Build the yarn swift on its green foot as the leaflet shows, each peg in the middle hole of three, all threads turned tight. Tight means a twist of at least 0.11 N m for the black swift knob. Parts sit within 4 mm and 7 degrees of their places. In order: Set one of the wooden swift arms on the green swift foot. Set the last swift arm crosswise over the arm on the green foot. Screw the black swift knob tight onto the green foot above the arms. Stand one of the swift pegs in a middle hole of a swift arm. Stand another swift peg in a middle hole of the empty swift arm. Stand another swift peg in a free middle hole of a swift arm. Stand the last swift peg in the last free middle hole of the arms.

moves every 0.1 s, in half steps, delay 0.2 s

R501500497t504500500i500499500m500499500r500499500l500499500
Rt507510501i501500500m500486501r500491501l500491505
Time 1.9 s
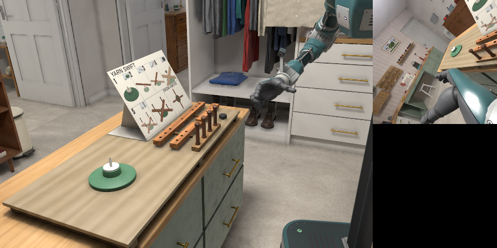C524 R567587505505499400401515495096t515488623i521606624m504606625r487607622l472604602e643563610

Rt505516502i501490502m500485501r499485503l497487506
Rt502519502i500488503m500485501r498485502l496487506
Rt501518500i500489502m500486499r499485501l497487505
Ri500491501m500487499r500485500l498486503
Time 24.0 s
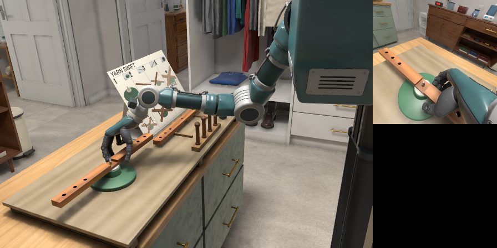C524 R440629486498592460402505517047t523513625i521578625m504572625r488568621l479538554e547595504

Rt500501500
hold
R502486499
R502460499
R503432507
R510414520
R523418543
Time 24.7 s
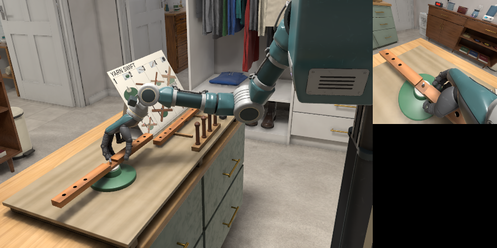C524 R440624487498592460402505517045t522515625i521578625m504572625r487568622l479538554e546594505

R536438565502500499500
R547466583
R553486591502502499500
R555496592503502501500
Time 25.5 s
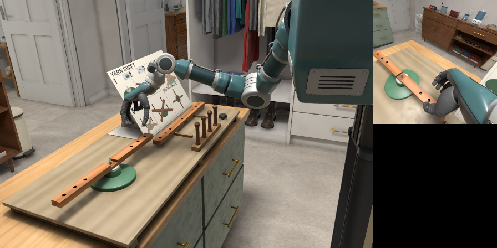C524 R455609514497593463402504518045t522515625i521578625m504572625r487568622l479538554e559589521

R555500592503502501500
R555498592503502501500
R555498592
R554498595504500499500
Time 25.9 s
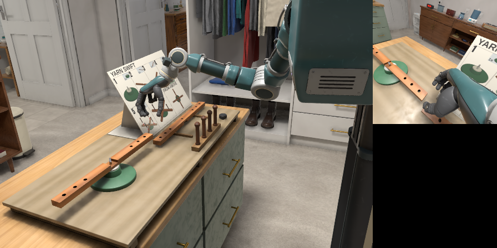C524 R466609536496593464402503519045t522515625i521578625m504572625r487568622l479538554e571583530

R553500593e522480519
R555500592
R554502590503502501500
R553502593
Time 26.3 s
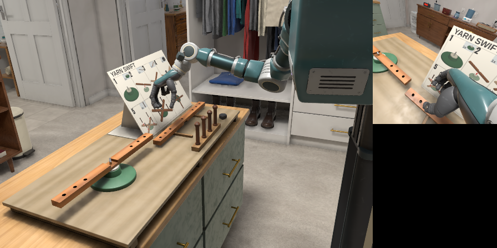C524 R476608553496594465402503519045t522515625i521578625m504572625r487568622l479538554e575580534

R553508591
R549512586502500499500
R542514576
R533512562504502499500
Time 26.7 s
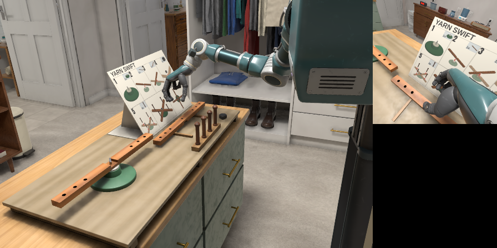C524 R488610575495594466402502520045t522515625i521578625m504572625r487568622l479538554e578574538

R524512546
R518508530
hold
hold
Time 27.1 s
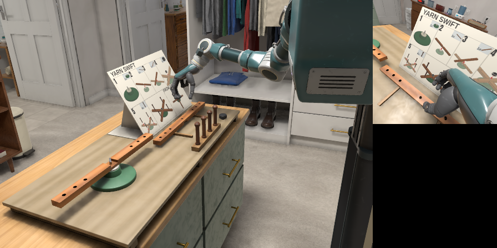C524 R493613587495594467402502521045t522515625i521578625m504572625r487568622l479538554e576571540

hold
hold
R501518497
R503540497501500502500
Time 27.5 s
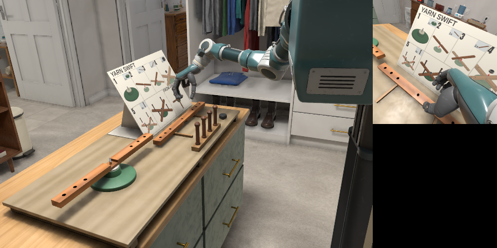C524 R494613588495594467402502521045t522515625i521578625m504572625r487568622l479538554e576571541

R503560497
R505568496
R503568497
R502560495
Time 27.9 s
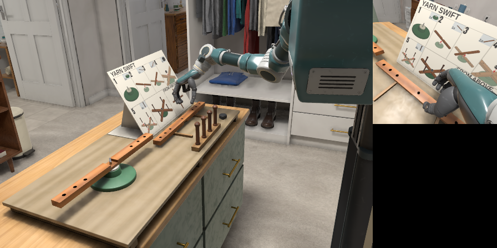C524 R494622588495594468402502521045t522515625i521578625m504572625r487568622l479538554e574574538

R503546497
R503534497
hold
R500504496502498499500
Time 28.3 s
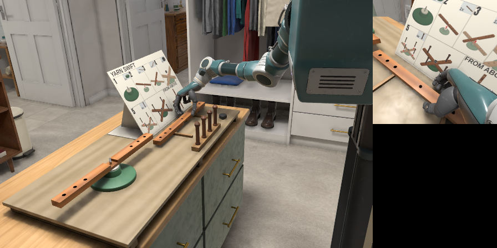C524 R494634588494594467402501521045t522515625i521578625m504572625r487568622l479538554e570576536

hold
hold
hold
Rt499516500i501494501m499494501r499493500
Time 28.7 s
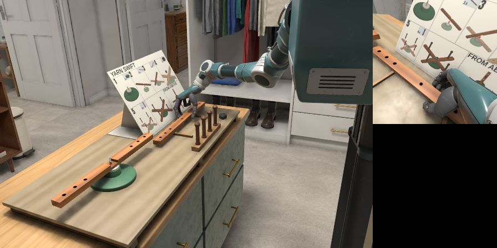C524 R494635588495595468402502520045t522515625i521578625m504572625r487568622l479538554e570576536

Rt498518500i501489499m500488496r500488496
Rt499519499i501489498m500488495r500488496
Rt500520497i500488498m501488495r501488495
Rt499525495i500489498m501488495r501489495
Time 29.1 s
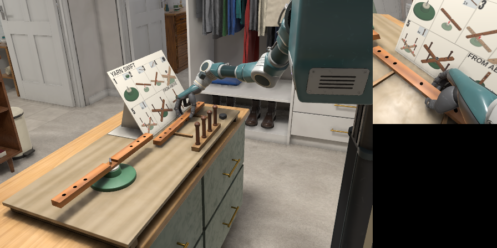C524 R494635588495595468402502520028t521525625i522570625m504566624r487561620l479538554e570576536

Rm501489494r502489495
Ri500488496m501489494r502493496
Ri499489497r501494497
Rt495526493r501495498
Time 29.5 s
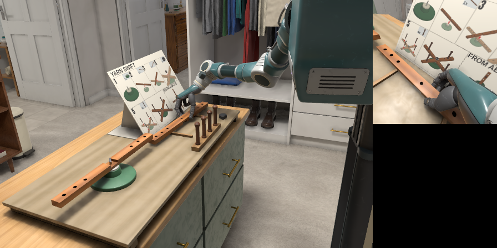C524 R494635588495595468402502520026t523524627i523567625m504562622r487556618l479538554e570576536

Ri499490497
hold
hold
R513474499
R522446502
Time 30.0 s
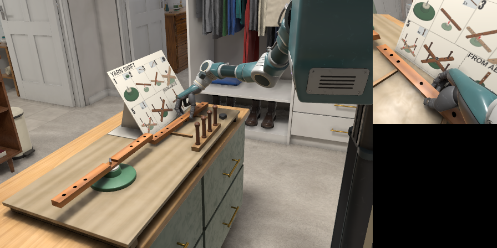C524 R494635588495595468402502520025t524524627i523567625m505562622r488555618l479538554e570576536

R523412504
R517394500
R503388486
R492394469498502501500
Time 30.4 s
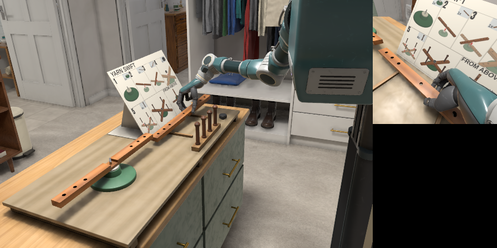C524 R497626589495595468402502520025t524524627i523567625m505562622r488555618l479538554e576575538

R478416442498510501500
R464444419498520501500
R458474403496528501500
R456488399497534503500
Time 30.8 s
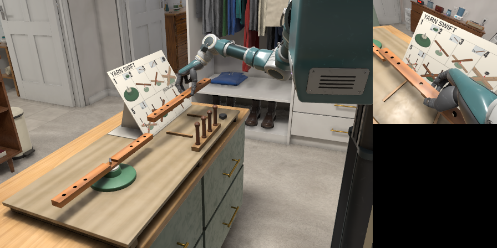C524 R495605581494595469403502525025t524524627i523567625m505562622r488555618l479538554e585573539

R456496397497538503500
R456498397497540503500
R453500396496540501500
R455500395496538501500
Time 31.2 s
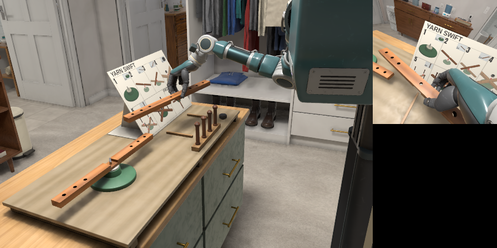C524 R486603561485594470412501547025t524524627i523567625m505562622r488555618l479538554e588581532

R453498396496538501500
R454498398497538503500
R454498398497540503500
R455498395496540501500
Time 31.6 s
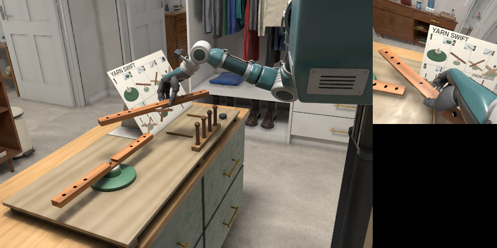C524 R477603543478594473426502567025t524524627i523567625m505562622r488555618l479538554e584588525

R455498395496540501500
R455498395499538503500
R456500397499538503500
R454502398498538501500
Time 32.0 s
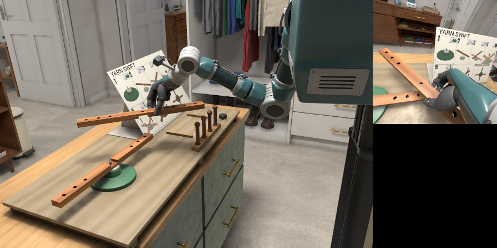C524 R468604522470593478447503585025t524524627i523567625m505561622r488555618l479538554e570597511

R454510398496538501500e425508428
R456516397496538501500e430498441
R457526401499538503500e437496432
R459532405499538503500e441494415
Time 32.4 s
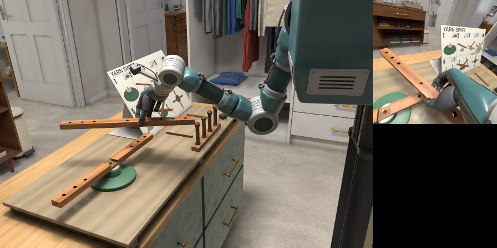C524 R458605502464592486472504596025t524524627i523567625m505561622r488555618l479538554e555602494

R463536411498534501500e450492414
R468534424498530501500e455486438
R475528441499524503500e461484470
R484520459499518503500e467484491
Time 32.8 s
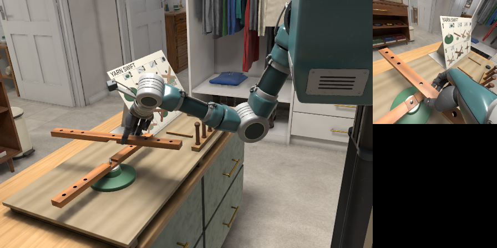C524 R448612481461592495501505600025t524524627i523567625m505561622r488555618l479538554e541600476

R493508477e480490497
R498500490500502500500e491494499
hold
R502498499
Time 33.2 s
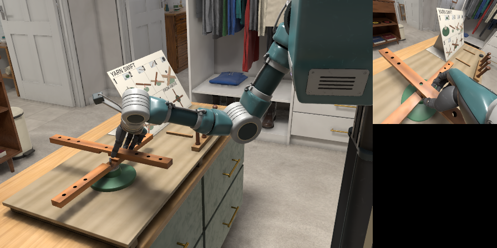C524 R445616474459591499511506599025t524524627i523567625m505561622r488555618l479538554e537598474

hold
hold
hold
R502500499
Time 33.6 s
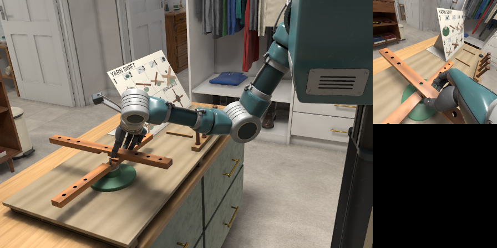C524 R445616474460591499511506599025t524524627i523567625m505561622r488555618l479538554e537597475

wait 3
R502500499500502500500
R503504497
R505508496
R505510496503502501500e498500507
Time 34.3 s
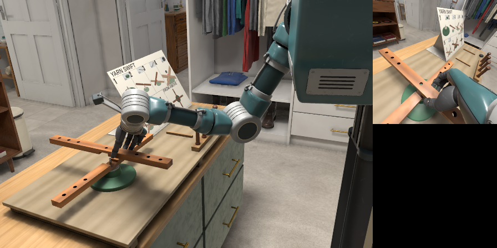C524 R445617475460592499512506599025t524524627i523567625m505561622r488555618l479538554e537598474

R505508496503504501500e494498513
R503508497e492496514
R505508496500502500500e497498510
R505508496500502500500
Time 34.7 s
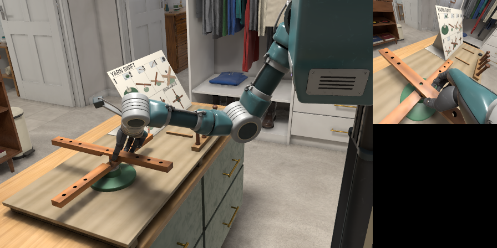C524 R446619474460592501514505599025t524524627i523567625m505561622r488555618l479538554e537598476

R505508496
R503508497500502500500
R504508499
R501510497
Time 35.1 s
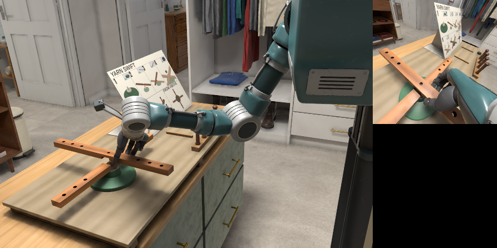C524 R446621474460592501515505599025t524524627i523567625m505561622r488555618l479538554e537598477

R501510497
R501510497
R504508499
R504508499
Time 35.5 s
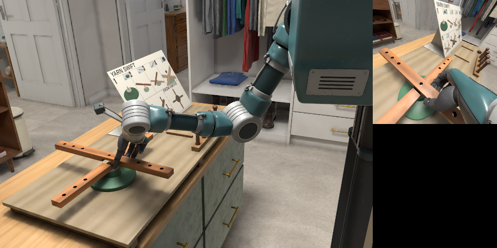C524 R446623474460592502516505599025t524524627i523567625m505561622r488555618l479538554e538598476

R501508497
R501510497
R501508497
R502508499
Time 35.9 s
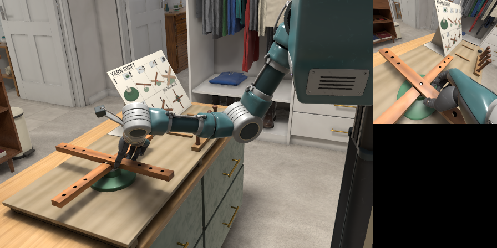C524 R447625474460592502516505599025t524524627i523567625m505561622r488555618l479538554e538598476

R502508499
R501510497
R501506497
R501502497
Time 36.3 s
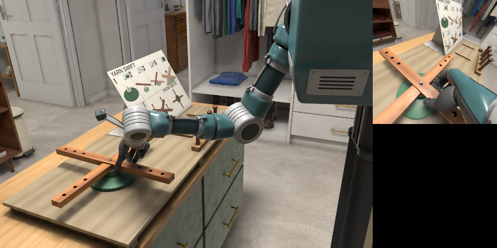C524 R447627474460592502516505599025t524524627i523567625m505561622r488555618l479538554e539599476

hold
hold
Rt501485499i500507500m500506499r501506499
Rt504483498i499506499m501506499r502506499
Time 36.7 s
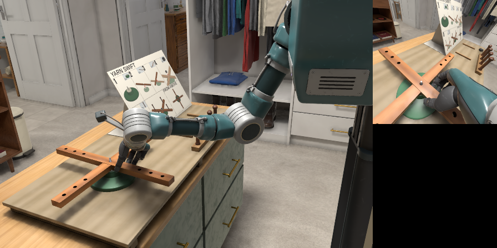C524 R447628474460592502516505599025t524523627i523567625m505561622r488555618l479538554e539599475

Rt507481498i499506499m501506499r502506499
R502500499t501487498i499509500m500508501r500508501
Rt496500499i500507501m499508503r499508503
Rt494507500i500504502m499504503r498504503
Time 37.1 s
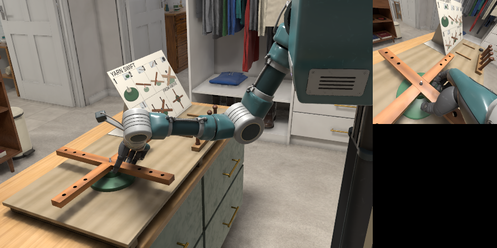C524 R447628474460592502516505599049t529506625i522573624m505567621r490561617l479538554e539599475

Rt496509500m499501502
Rt498507500m499499502r499500502
Ri499499500
hold
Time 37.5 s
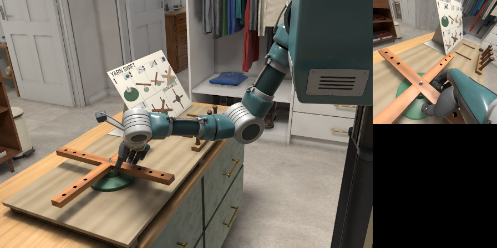C524 R447629474460592502516505599050t523511625i522579625m504573624r488567620l479538554e539599476

hold
Rt500501500
hold
R501486497
R501466497
R500450500500494500500
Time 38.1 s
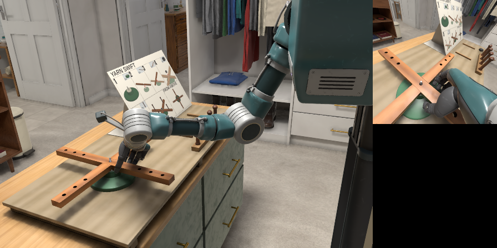C524 R447628474460592502516505599045t522515625i521578625m504573625r488568621l479538554e539599476

R501450504500484500500
R502456506500474500500e504498539
R505462507500468500500
R505464507500466500500
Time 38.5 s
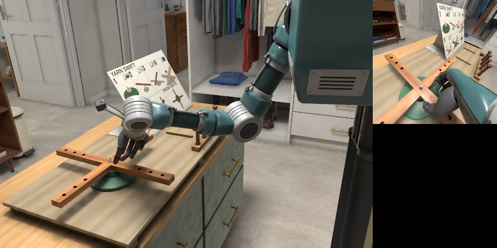C524 R447619474460592497506505600045t522515625i521578625m504573625r488568621l479538554e539598479

R505468507500468500500
R504472505500472500500
R501476504500476500500
R501482502500482500500
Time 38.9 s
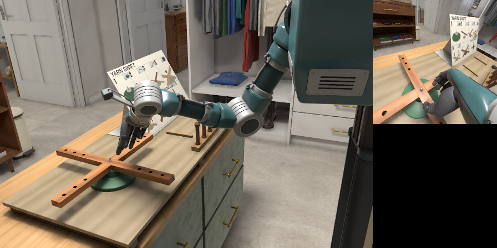C524 R447613476462592490486505599045t522515625i521578625m504573625r488568621l479538554e540598486

hold
hold
hold
Rt499499500i500501500m500499500
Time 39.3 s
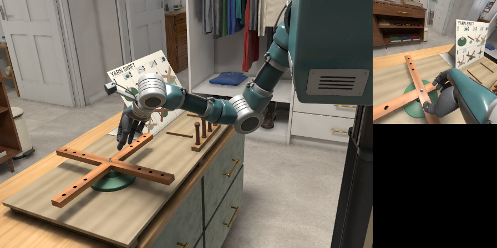C524 R448610476463592486476505597045t522515625i521578625m504573625r488568621l479538554e542598490

Rt498494501i499508501m501490494r500495498
Rt496484501i497518501m501478479r501480485l500500501
Rt494478499i495520499m502473459r502474467l500501503
Rt495480498i496519497m502482461r502480452l500501504
Rl500501504
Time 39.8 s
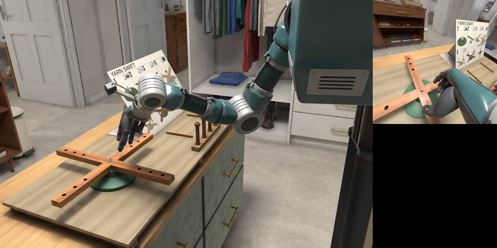C524 R448610476463592486476505597057t518500626i518595626m505549602r489547605l479538555e542598490

Rm500500489
Rm500500495r500500497
Rr500500498
R510494509500498500500t500510501i500495501r500501497
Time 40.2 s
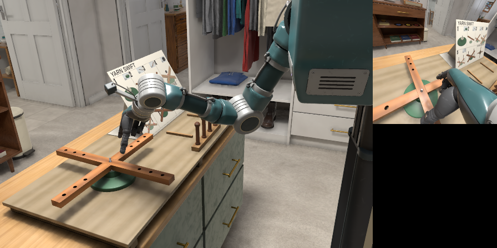C524 R448610476463592486476505597071t515489623i516606624m506543577r490539570l479539559e542598490

R524488529501494502500t500515501i500489502m500500499
R542482552503490501500t499515501i499489501e543500556
R557478570503486501500t499511500i499488500r500500499e559496574
R563476580501484502500t500506500i500490500e572492581
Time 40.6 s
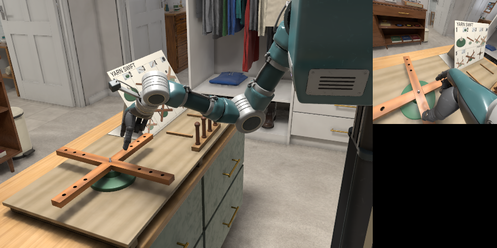C524 R452608482463592485472505596052t515502624i515596625m506543574r490540567l479539559e546598495

R567478585501482502500t500506500i500496500r500500499
R568482585503482501500t501510500i501493501m500500498r500500497l500500499
R568490587503482501500t500501500i500498500m500501500r500500499l500500501
R568494587501482502500t500497500l500500501
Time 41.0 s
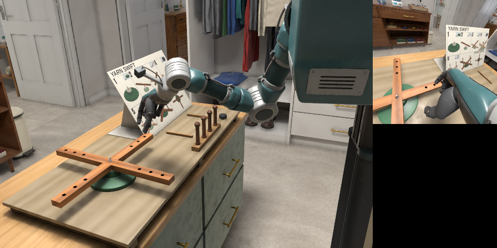C524 R465604499464591482461503592039t515511624i515587626m506543574r490540566l479539559e562596512

R568498587501484502500m500500501r500500501e610452573
R568498587503484501500
R568500587503484501500
R570498586503482501500
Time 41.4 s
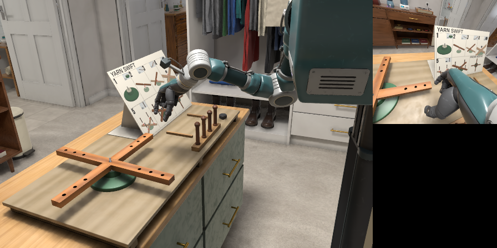C524 R478603517465591478450502586041t515508625i515585625m506544574r490540566l478539560e584587526

R570500586501482502500
R568498587503482501500
R568498587506484498500
R568498587510484494500
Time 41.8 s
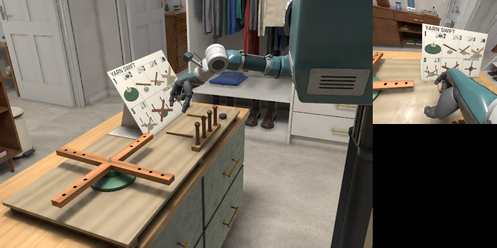C524 R492603535467591474439500579041t515508624i515585625m506544574r490540566l478539560e606572534

R567498585513484490500
R566498586515484488500
R566498586515484488500
R567500585515484488500
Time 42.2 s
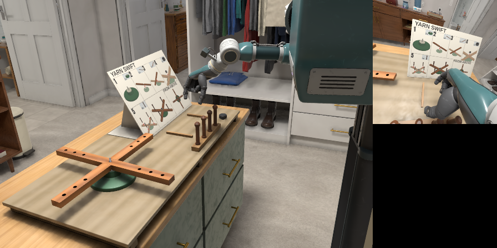C524 R506602553475595478430498571041t515508624i515585625m506544574r490540566l478539560e618561535

R567500583516484487500
R567500583516484485500e517496489
R567500583515484488500e511504489
R565514580515484488500e506516487
